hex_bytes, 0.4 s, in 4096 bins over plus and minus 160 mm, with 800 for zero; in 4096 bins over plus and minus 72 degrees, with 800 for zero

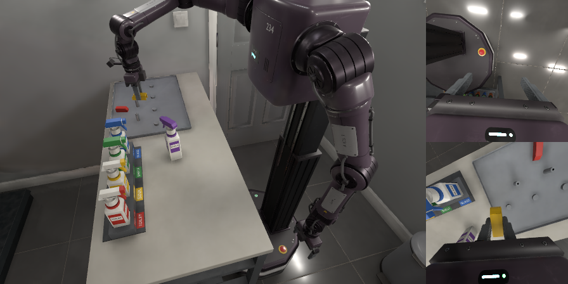R -327 562 889, 0 100 0, 3 0 100, 23. L 403 1057 446, 1 100 1, 28 0 -96, 110. Base. Camera 1625, 0 69 72, 100 0 0

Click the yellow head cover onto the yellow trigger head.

99549C5EE7FA7F99E5FFF7FE806802800800800000800800800
